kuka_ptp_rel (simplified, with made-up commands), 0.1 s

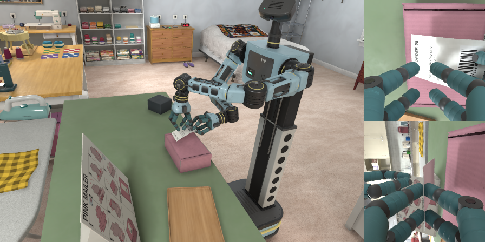R joints 32 6 -81 93 -47 -83 -93, 503 55 1004, 98 -3 -17, -17 0 -98, 0, tips 19 -7 131, 19 5 131, -19 6 130, -19 -6 131. L joints 81 12 -81 60 77 -91 46, 578 63 1031, 3 0 -100, -100 3 -3, 12, tips 19 14 131, 19 -14 131, -19 -14 131, -19 14 131. Torso joints 799. Base. Camera 1009 1033 1655, -36 -79 -49, -92 39 4

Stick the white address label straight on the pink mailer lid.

R: PTP_REL {A1 0.02, A2 -0.33, A3 -0.08, A4 -0.42, A5 -0.19, A6 -0.17, A7 -0.04}
L: PTP_REL {A1 0.00, A2 0.09, A3 -0.08, A4 0.34, A5 -0.20, A6 0.12, A7 0.27}
L: GRIP(12.0)
